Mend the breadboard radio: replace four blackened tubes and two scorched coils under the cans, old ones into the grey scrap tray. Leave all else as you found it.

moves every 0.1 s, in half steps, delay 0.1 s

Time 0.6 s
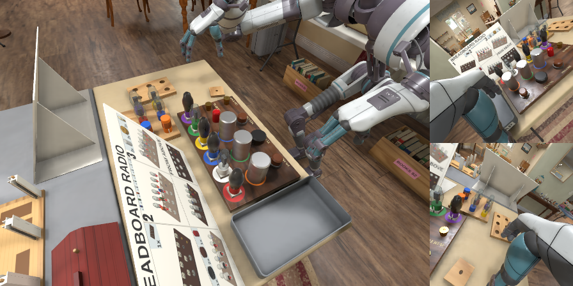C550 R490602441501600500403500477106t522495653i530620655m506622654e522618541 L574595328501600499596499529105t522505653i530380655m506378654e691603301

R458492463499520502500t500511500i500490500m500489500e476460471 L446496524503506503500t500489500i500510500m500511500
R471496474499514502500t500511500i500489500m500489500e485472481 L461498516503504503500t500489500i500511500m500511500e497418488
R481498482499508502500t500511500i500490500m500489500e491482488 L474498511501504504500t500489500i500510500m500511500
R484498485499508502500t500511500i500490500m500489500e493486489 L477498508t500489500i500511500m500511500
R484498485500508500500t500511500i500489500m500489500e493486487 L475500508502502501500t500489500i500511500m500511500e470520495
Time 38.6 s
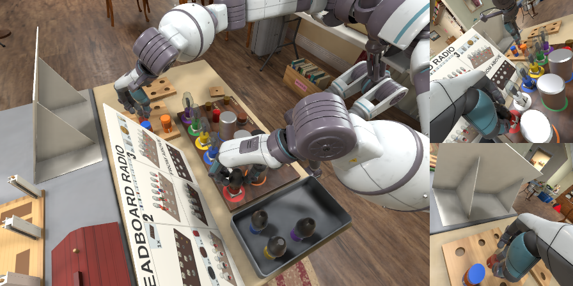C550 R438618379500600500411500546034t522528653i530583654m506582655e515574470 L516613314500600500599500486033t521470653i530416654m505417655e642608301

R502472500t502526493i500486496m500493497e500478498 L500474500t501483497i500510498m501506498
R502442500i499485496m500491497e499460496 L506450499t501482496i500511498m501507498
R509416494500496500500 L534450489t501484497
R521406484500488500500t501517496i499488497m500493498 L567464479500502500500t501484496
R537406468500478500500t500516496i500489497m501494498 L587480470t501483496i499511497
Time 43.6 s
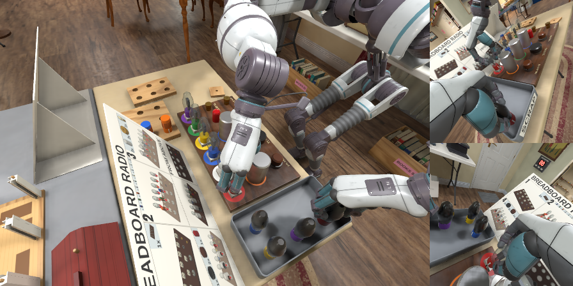C550 R517613314500600500455500411030t522532653i530583654m505582654e523563453 L573618296500600499598500481030t522468653i530417654m506418655e707540304

R500512500t501521494i500486496m501492497
R500514500t501523494i500485496m501491497
R500500498 L500500498t501481495i500511497m500508497
Ri499485496 Lt501484496i500509498m500507498
R500502500t501523493
hold
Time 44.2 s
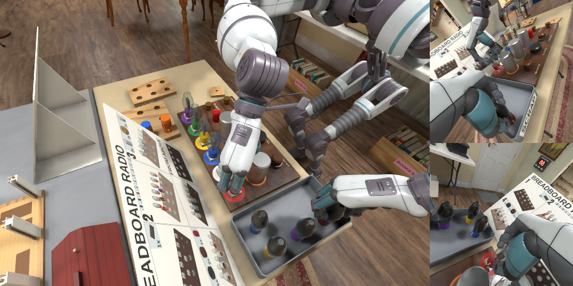C550 R517613313500600500455500411030t522532653i530582654m506581654e523563453 L573618296500600499598500481030t521468653i530418654m505418654e707540304

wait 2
R500502500t501514497i499491498m500495499 L500502500t500490498i499506499m501504499
R500504500t500502500i500498500m500499500 L500504500t500498500i500501500m500501500
Rt500499500i500501500m500501500 Lt500501500i500499500m500499500
hold
Rt500499500i500501500m500501500 Lt500500499i500499500m500499500
Lt500501500i500499500m500499500
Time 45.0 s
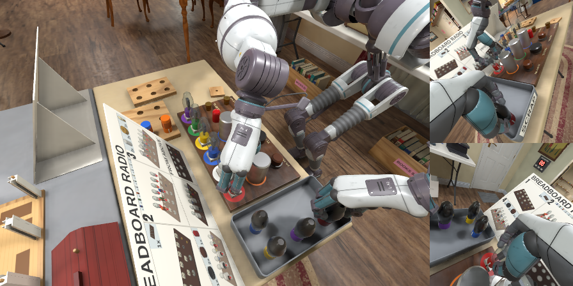C550 R517614314500600500455500411033t522530653i530584655m505583655e523564453 L573618296500600499598500481033t521470653i530416655m505416655e707540304

Rt500496500i500504500m500504500 Lt500504500i500496500m500496500
R500494500t500493500i500508500m500509500 Lt500508501i500492500m500490500
R500470500t500494500i500506500m500508500 Lt500510500i500489500m500488500
R498442500t500497500 L500496500t500511500i500488500m500488500
R490422511500510500500e501450504 L500474500t500507500i500492500
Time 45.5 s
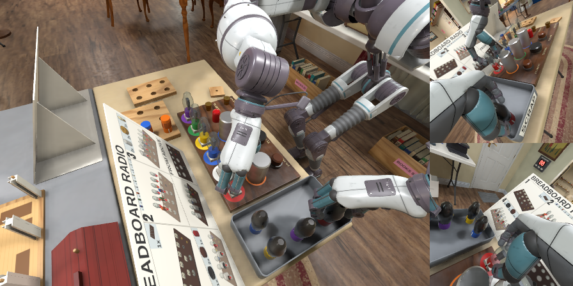C550 R517611314500600500455500411046t522524653i530591655m505591655e523563453 L573618296500600499598500481049t521477653i530408655m505407655e707540304

R479416524500524500500t500501500 L499450502
R463432542500540500500 L488434509
R450460556502554500500 L474436521
R439480561502562500500e495464520 L450460537500498500500
R442488556502562501500e500466515 L430484551
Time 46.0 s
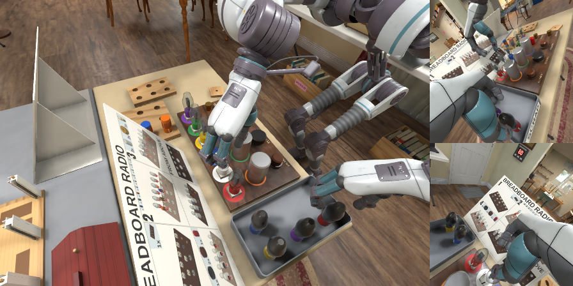C550 R510593322500600499432500427047t522524653i530591655m505592655e522550457 L570605298500600499598500481063t521484653i530400655m505400655e707540304

R453494545502548501500e500474510 L439500546
R469498531502534501500 L458502531
R478496526502526501500 L467498525500498500500
R480494526500526502500 L469496524
R472498528500530500500 L464500528
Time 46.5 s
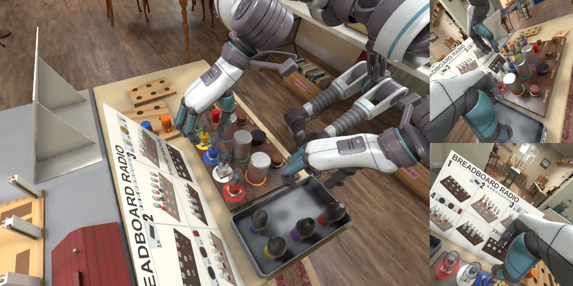C550 R498591333500600500408500461047t522524653i530591655m505592655e521545460 L557603308500600500599500483063t521484653i530400655m505400655e693567296

R464500536502538500500 L450502539
R456498546502546500500 L438502549498498500500
R452498553502552500500 L431500554
R445496559502558501500 L430498557
R443498560502562501500e509486487 L440498548e439530505
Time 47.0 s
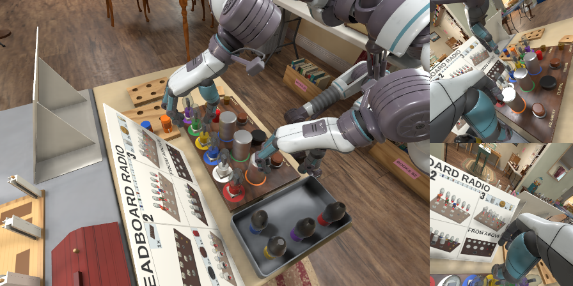C550 R488590344501600499400501499047t522524653i530591655m505592655e521544461 L543603319500600500599500485063t521484653i530400655m505400655e669596296

R443500560502562501500e511488485 L457500535500498500500e440518509
R445498561502562501500e508502482 L478498518
R443502562502564500500e509510477 L492502508
R441500560502562500500e512506472
R445500559502560501500
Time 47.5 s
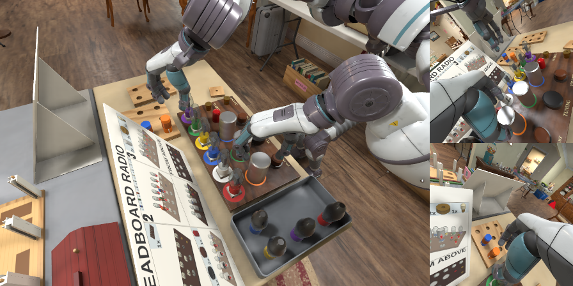C550 R471590361501600499417501556047t522524653i530591655m505592655e523544458 L532603327500600500599500486063t521484653i530400655m505400655e655602297

R455500550502552501500
R466502535502538501500
R480500517502520501500e510496481 Le500500498
hold
R500498502
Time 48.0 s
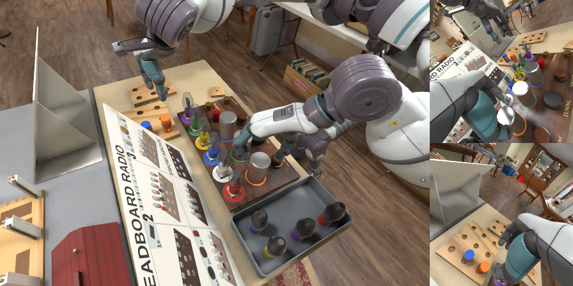C550 R460590372500600500446500584047t522524653i530591655m505592655e526545452 L532603327500600500599500486063t521484653i530400655m505400655e655601297

hold
R500502500
hold
R500502498
R500504498500502500500
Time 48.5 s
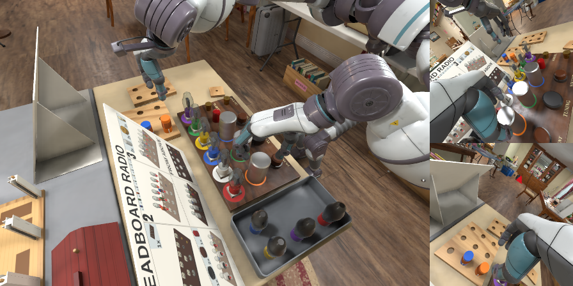C550 R460590372500600500446500584047t522524653i530591655m505592655e526545452 L532603327500600500599500486063t521484653i530400655m505400655e655601297

hold
hold
hold
L500520498
L500540498
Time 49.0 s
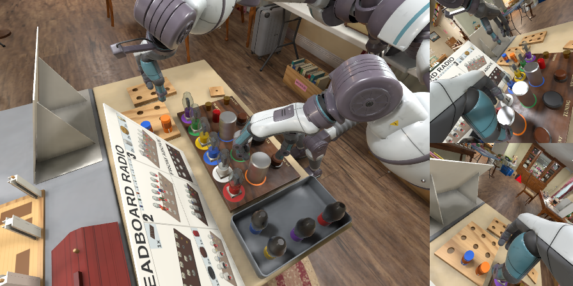C550 R460590372500600500447500585047t522524653i530591655m505592655e526545451 L532603327500600500599500486063t521484653i530400655m505400655e655601297

L500544500
L500532500
L500518500
L500506500
hold
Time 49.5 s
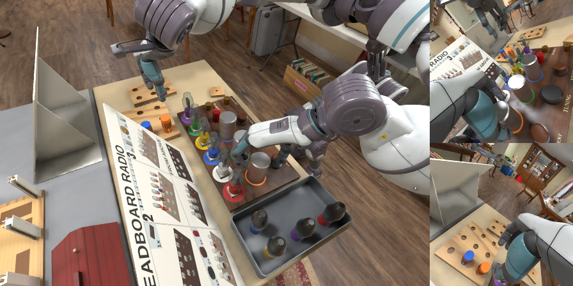C550 R460590372500600500447500585047t522524653i530591655m505592655e526545451 L532612327500600500599500486063t521484653i530400655m505400655e659603298

hold
Lt500496500i500502500m501502500
L500502500t500492500i500505500m501506500
Lt500493500
Lt500495500i500505500m500506500
Lt500496500i500505500m500506500
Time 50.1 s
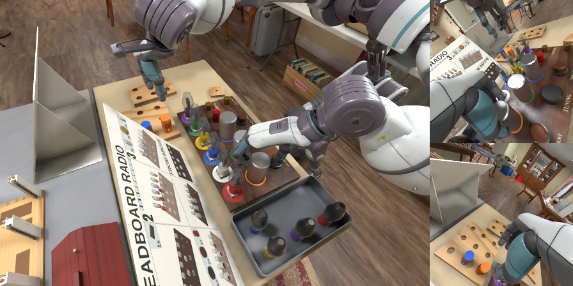C550 R460590372500600500447500585047t522524653i530591655m505592655e526545451 L532612327500600500599500486052t521478653i530405655m506406655e659603298

Lt500502500i500505500m500506500
Lt500502500i500505500m500502500
Lt500499500i500501500
Lt501488498i500505499m500503499
L500496500t502477496i499510498m500506498
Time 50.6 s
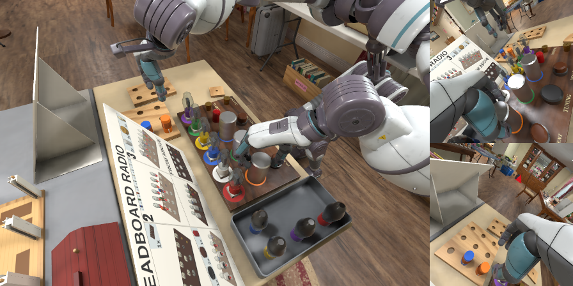C550 R460590372500600500447500585047t522524653i530591655m505592655e526545451 L532612327500600500599500486049t521479653i530410655m506410655e659603298

L500472500t502472494i499516496m500509497
L500442500t502474494
L500414500t501474494i500517496m500511497
L497402505
L492416533
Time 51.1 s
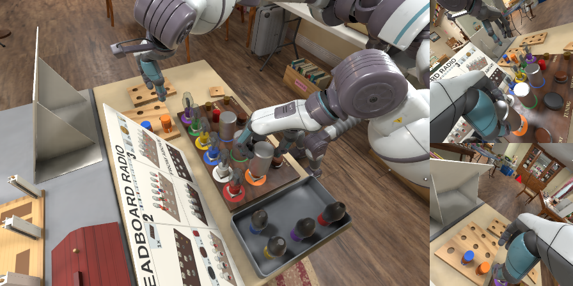C550 R460590372500600500447500585047t522524653i530591655m505592655e526545451 L532598327500600500599500486044t521475653i530410654m505410655e654601297

L487442563
L483470587
L480488602
L480496608
L479500606
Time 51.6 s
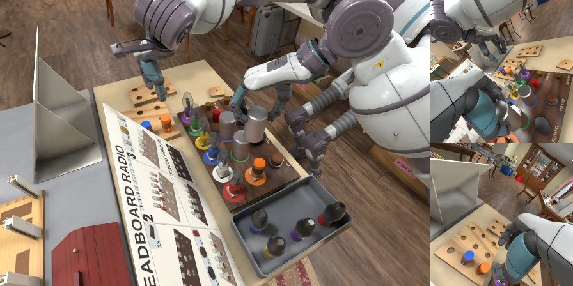C550 R460590372500600500447500585047t522524653i530591655m505592655e526545451 L528587348500600500599500486044t521475653i531411654m505410655e636600300

L479500606
L479500606
L479504606
L479512606
L481530598
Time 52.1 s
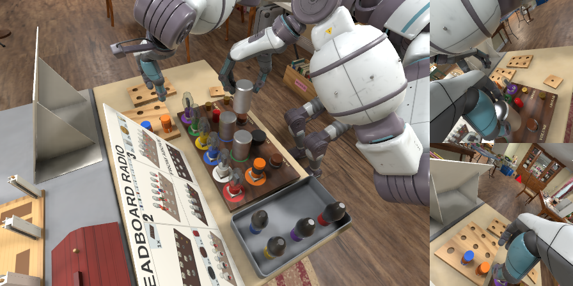C550 R460590372500600500447500585047t522524653i530591655m505592655e526545451 L522588377500600500599500486044t521475653i531411654m505410655e614603308

L485552586
L489576563e487538522
L493588539
L498576517
L501554504
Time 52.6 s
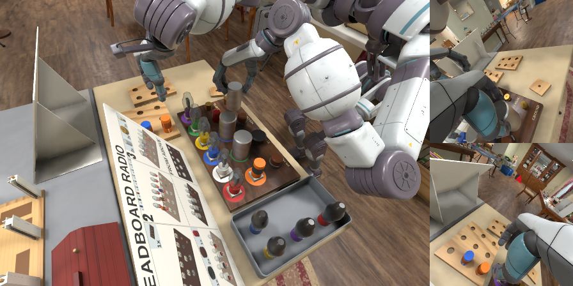C550 R460590372500600500447500585047t522524653i530591655m505592655e526546451 L518606394501600500599499486044t521475653i531411654m505410655e605611316

L502528500
hold
hold
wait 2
L500504500
L500506500
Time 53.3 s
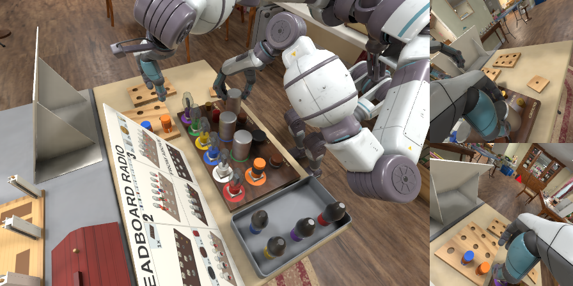C550 R460590372500600500447500585047t522524653i530591655m505592655e526546451 L518611395500600500599500486044t521475653i531411654m505410655e608615316

L500508500
L500508500
L500508500
L500508498
L500500500
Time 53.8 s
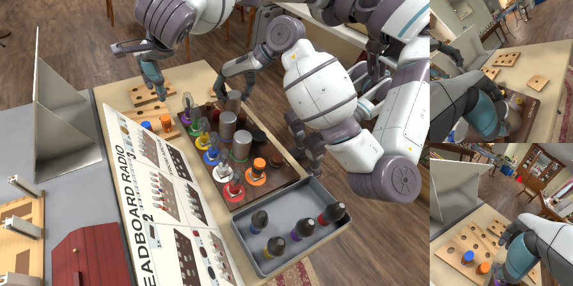C550 R460590372500600500447500585047t522524653i530591655m505592655e526546451 L518613395500600500599500486044t521475653i531411654m505411655e609616316

hold
hold
hold
hold
hold
R500526500t500503500i500497500m500497500 L498502499t501485497i499509498m501506498
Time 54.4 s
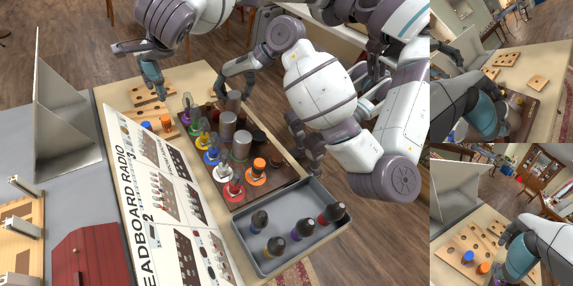C550 R460590372500600500447500585047t522524653i530591655m505592655e526546451 L518613395500600500599500486044t521475653i531411654m505411655e609616316

R500554500t500504500m500498500 Lt500499500i500501500m500501500
R498580500t500501500i500499500 Lt500501500i500499500m500499500
R498590500t500502500i500498500m500498500 L500502500
R500578500t499500500i499500500e492538508 Lt500499500i500499500m500499500
R500552500m500499500e497518503 Lt500501500i500499500m500499500
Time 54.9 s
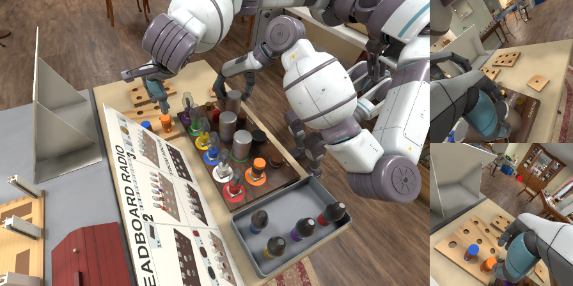C550 R460606372500600500447500585042t522527653i530589655m505590655e524555452 L518613395500600500599500486048t521478653i531409654m505409655e609616316

R500522502e498506500 Lt500504500i500495500m500495500
Re499504502 L500496500t500508500i499490500m500491500
Ri501500500 L500474500t500506500i499492500
L500450494500502500500t500503500i499496500
L507446463500508500500m501499500
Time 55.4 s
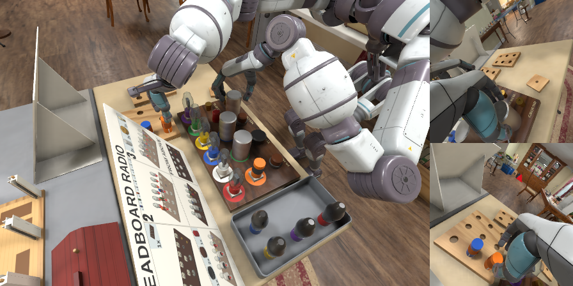C550 R460613372500600500447500585041t521527653i529589655m506589655e523557453 L518611394500600500599500486062t521484653i530401654m505401655e608615316

L513456429500516500500
R501500498 L517470405500520500500
L520486398500522500500
L520496398502522500500
L520500398501522498500
